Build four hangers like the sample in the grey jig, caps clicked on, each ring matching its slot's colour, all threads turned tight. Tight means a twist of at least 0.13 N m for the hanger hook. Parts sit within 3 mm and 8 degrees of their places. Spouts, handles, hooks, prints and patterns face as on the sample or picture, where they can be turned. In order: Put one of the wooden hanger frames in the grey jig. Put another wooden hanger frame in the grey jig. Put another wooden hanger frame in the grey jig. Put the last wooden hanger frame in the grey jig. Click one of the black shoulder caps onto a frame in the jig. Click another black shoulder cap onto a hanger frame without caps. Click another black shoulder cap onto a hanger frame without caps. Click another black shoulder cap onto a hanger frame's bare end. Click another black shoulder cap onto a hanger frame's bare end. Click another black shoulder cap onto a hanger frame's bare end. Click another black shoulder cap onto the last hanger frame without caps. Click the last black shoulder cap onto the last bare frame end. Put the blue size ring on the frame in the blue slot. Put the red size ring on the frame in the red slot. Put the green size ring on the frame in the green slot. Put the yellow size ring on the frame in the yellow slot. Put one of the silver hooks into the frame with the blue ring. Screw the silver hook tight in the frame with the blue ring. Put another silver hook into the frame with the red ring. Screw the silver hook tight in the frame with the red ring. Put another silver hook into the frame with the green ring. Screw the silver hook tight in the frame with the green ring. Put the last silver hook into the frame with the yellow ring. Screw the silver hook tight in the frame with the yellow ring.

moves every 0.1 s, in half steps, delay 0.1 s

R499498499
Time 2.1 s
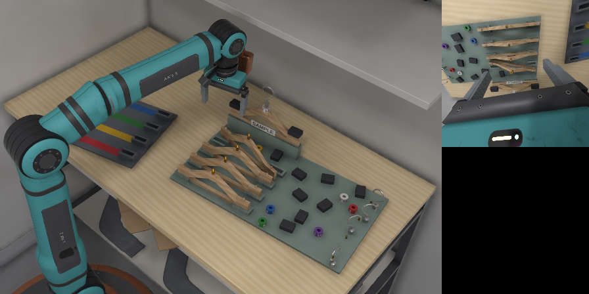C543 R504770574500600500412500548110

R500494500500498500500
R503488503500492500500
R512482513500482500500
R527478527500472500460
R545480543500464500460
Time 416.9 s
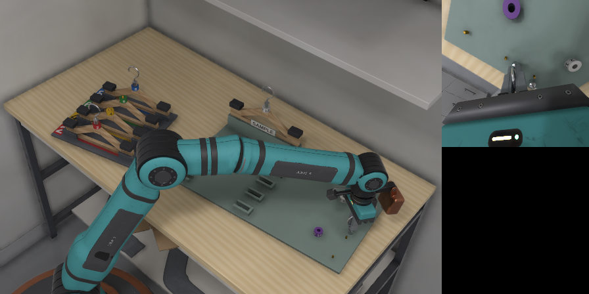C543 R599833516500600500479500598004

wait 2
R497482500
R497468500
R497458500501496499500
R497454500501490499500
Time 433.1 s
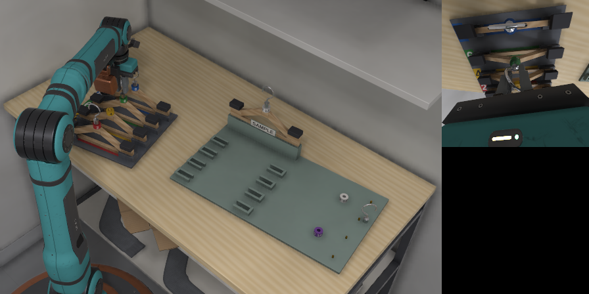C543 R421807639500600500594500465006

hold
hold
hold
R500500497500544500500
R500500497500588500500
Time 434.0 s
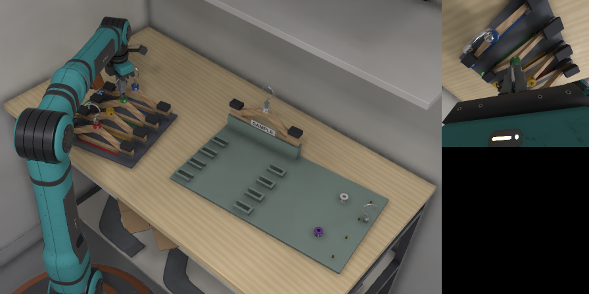C543 R421807639500600500552500415003

R503502497500640500500
R502502496501640501500
R502502496501640501500
R502502496503640500500
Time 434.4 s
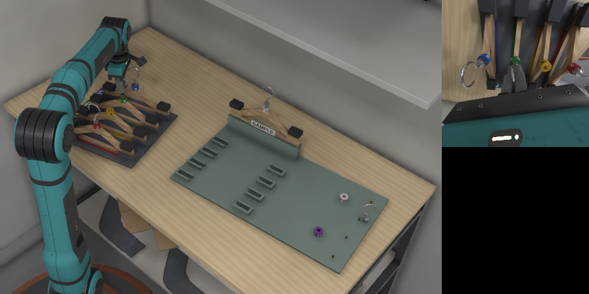C543 R421807639500600500476500403003

R503502497501640501500
R503502497501640501500
R503502497501640501500
R502502496500640500500
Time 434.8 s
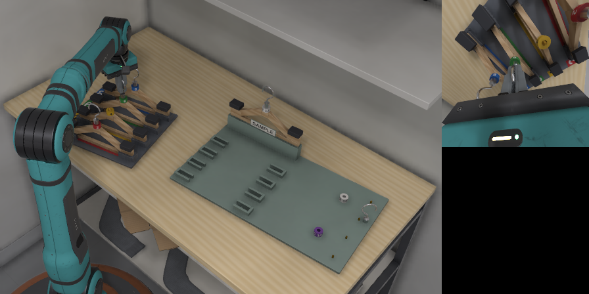C543 R421807639500600500414500449003

R502502496500640500500
R502502496500640500500
R503502497500640500500
R503502497500640500500
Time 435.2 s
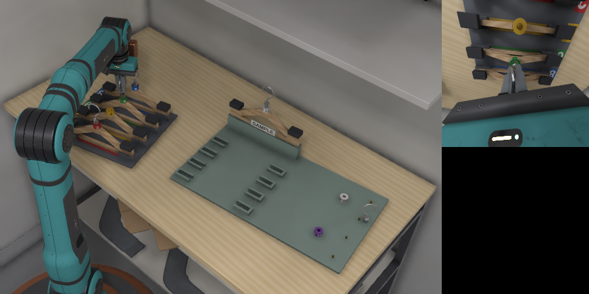C543 R421807639500600500403500526003

R503502497500640500500
R502502496501638499500
R502502496501638499500
R500502497500640500500
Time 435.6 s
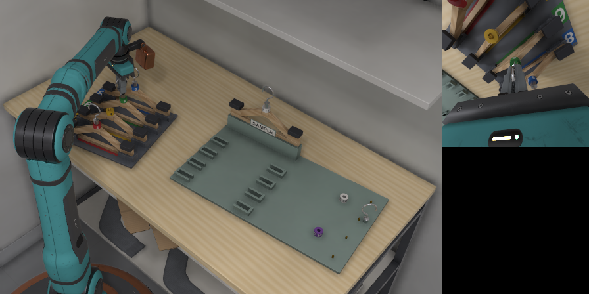C543 R421807639500600500450500587003

R501502499500640500500
R501502499500640500500
R501502499500640500500
R501502499500640500500
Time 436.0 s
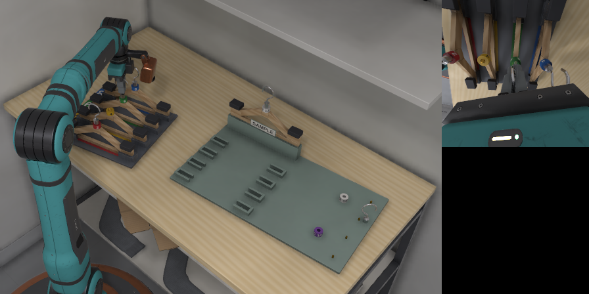C543 R421807639500600500526500596003

R501502499500640500500
R501502499500640500500
R501502499500640500500
R500502497500632500540
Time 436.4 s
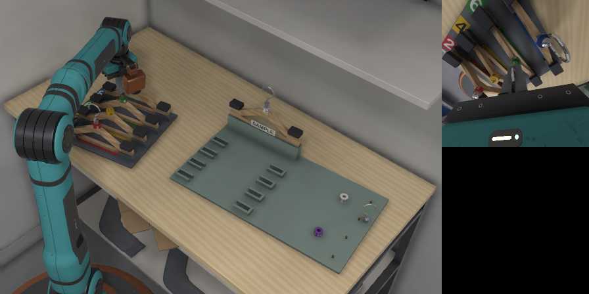C543 R421808639500600500587500549003

R500502497500596500540
R500500497500554500538
R500496497500520500500
R500496497500498500500
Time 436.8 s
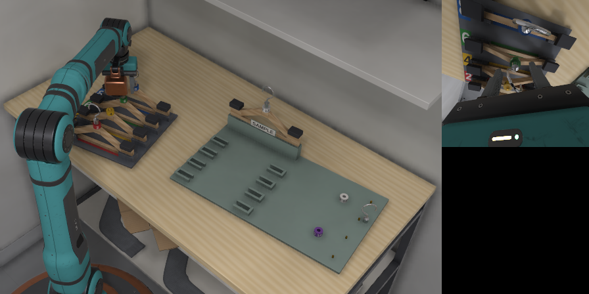C543 R421808639500600500600500500056

R501496499500456500500
R500496497500414500500
R500496497500382500500
R500496497500368500500
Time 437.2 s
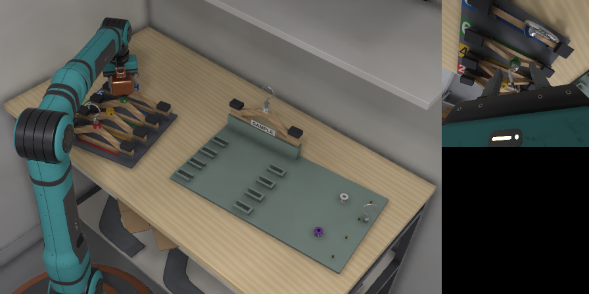C543 R421808639500600500596500527056

R500496497500362500500
R499498499500360500500
R499498499501360499500
R499498499501362499500
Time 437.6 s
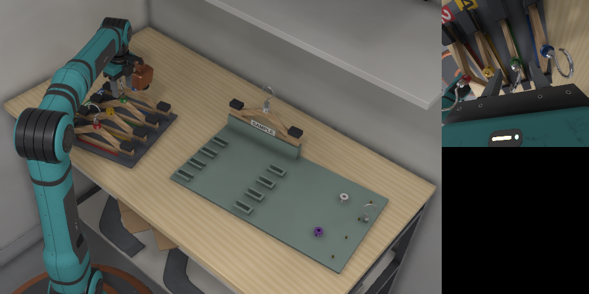C543 R421808639500600500550500587056

R500496497501362499500
R501496499500362500500
R501498499500362500500
R501498499500362500500
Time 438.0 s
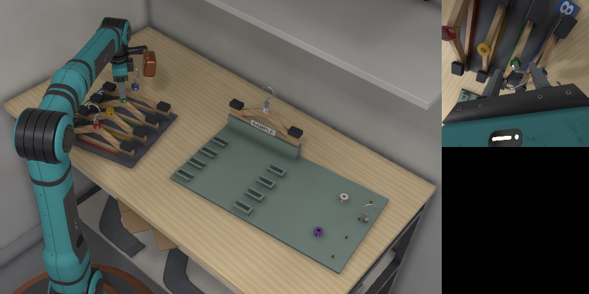C543 R421808639500600500473500596056

R500498497500362500500
R500498497500360500500
R500498497500360500500
R500498497501360501500
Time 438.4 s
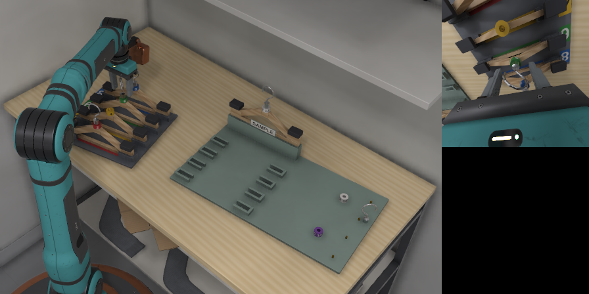C543 R421808639500600500413500549056

R500496497501362501500
R500496497500362500500
R500498497500362500500
R500498497500362500500
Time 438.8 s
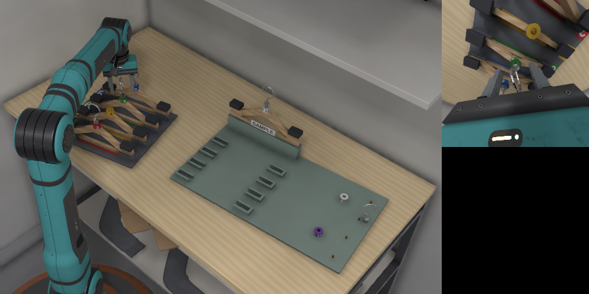C543 R421808639500600500404500472056

R500498497500362500500
R501498499500362500500
R501498499500362500500
R501498499500362500500
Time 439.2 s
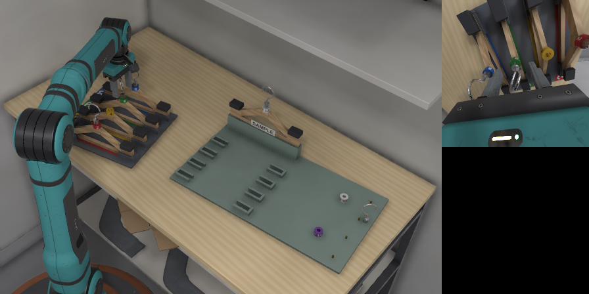C543 R421808639500600500452500412056

R499496499500360500500
R499496499500360500500
R499498499500360500500
R500498497500362500500
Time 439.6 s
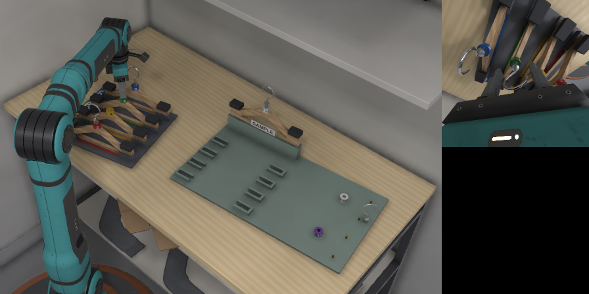C543 R421808639500600501529500404056

R500498497499362499500
R500498497499370499500
R500498497499406499500
R501498499500448500500
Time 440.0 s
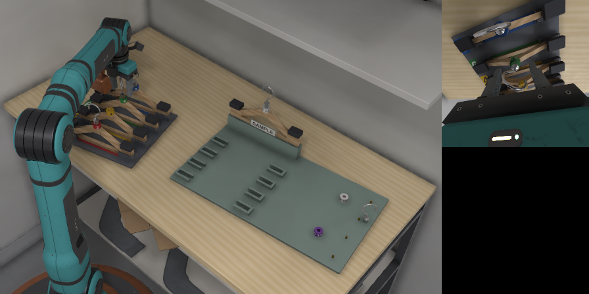C543 R421808639500600500587500451056

hold
R500496497500494500460
R499498499500498500460
R499498499500500500460
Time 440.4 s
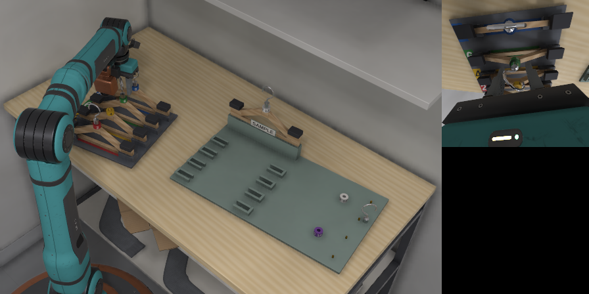C543 R421808639500600500594500465031

hold
hold
hold
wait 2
R500498497500544500500
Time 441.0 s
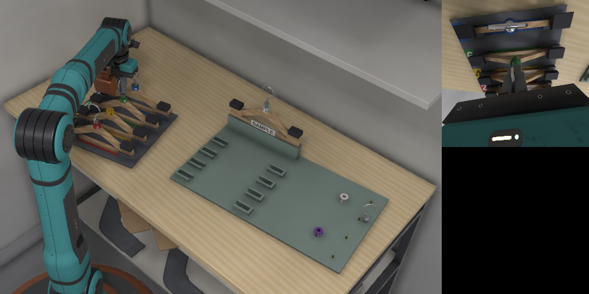C543 R421808639500600500594500465003

R500500497500588500500
R500500497500622500500
R502500496500634500500
R503500497500638500500
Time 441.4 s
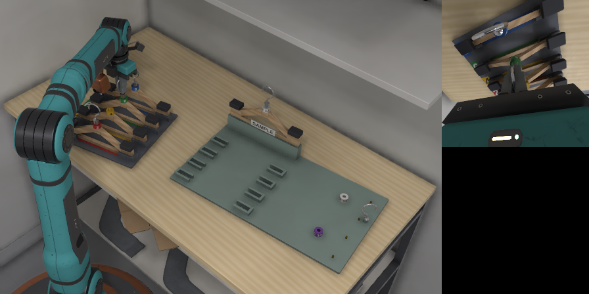C543 R421808639500600500574500433003

R503500497501638501500
R503500497501638501500
R502500496501638501500
R502502496501640501500
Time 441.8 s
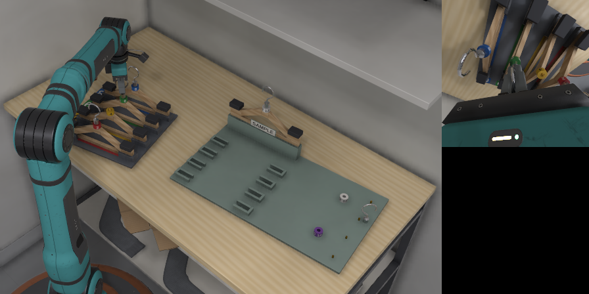C543 R421808639500600500505500400003

R502502496501640501500
R503502497501640501500
R503502497501638501500
R503502497501638501500
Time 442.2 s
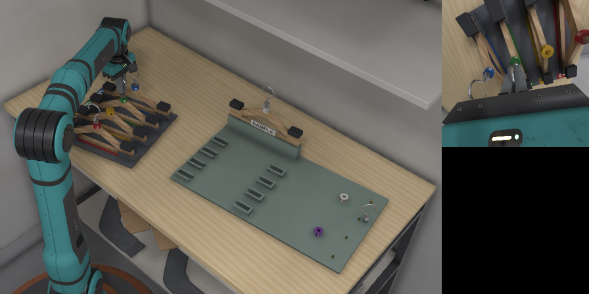C543 R421808639500600500432500426003

R502502496501638501500
R502502496503640500500
R502502496501640499500
R502502496500640500500
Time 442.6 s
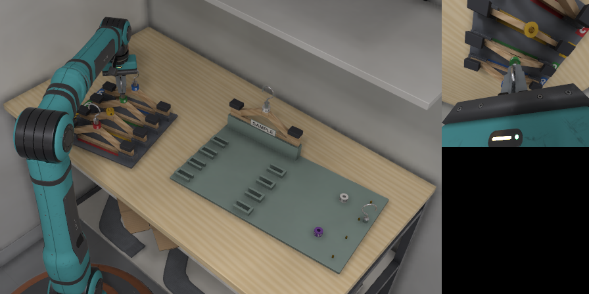C543 R421808639500600500400500496003

R503500497500638500500
R503500497500638500500
R502502496500638500500
R502502496500640500500
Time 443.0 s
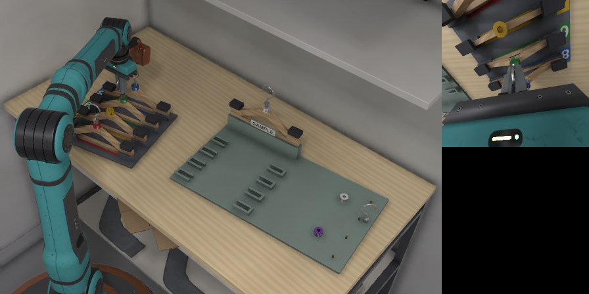C543 R421808639500600500427500568003

R500502497500640500500
R500502497499640499500
R501502499499638499500
R501502499499638499500
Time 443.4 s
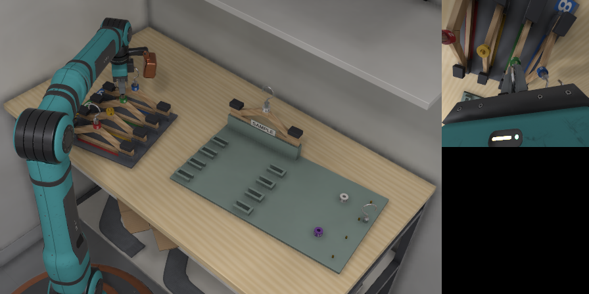C543 R421808639499600501498499600003

R500502497499638499500
R500502497499640499500
R500502497499640499500
R500502497499640499500
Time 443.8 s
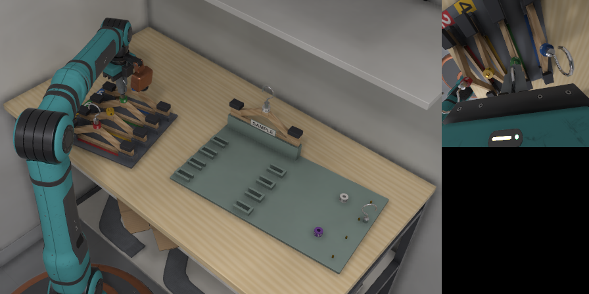C543 R421808639499600501569500572003

R501502499497632500540
R501502499499594499540
R501500499499552499540
R499496499500520500525
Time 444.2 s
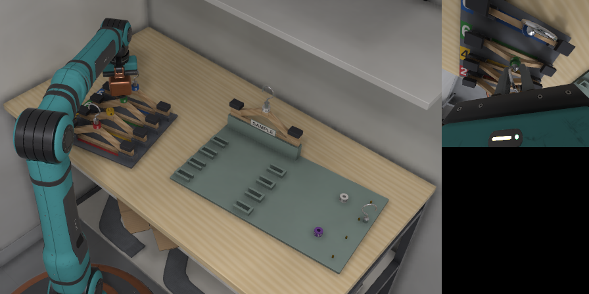C543 R421808639500600500600500507031

hold
R500498497
R500498497500492500500
R500496497500456500500
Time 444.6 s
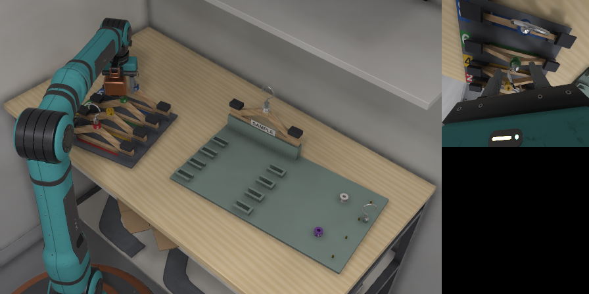C543 R421808639500600500600500498056

R500496497500412500500
R500496497500380500500
R500496497500366500500
R500496497500362500500
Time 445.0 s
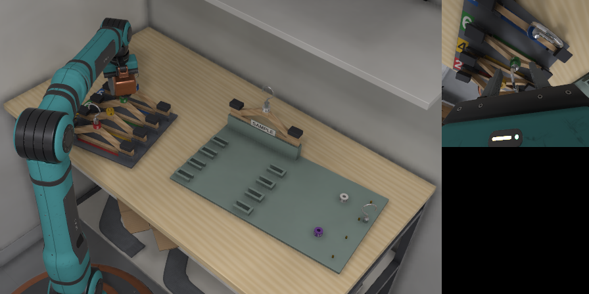C543 R421808639500600500593500536056

R500496497501360499500
R499498499501360499500
R499498499501360499500
R499498499500360500500
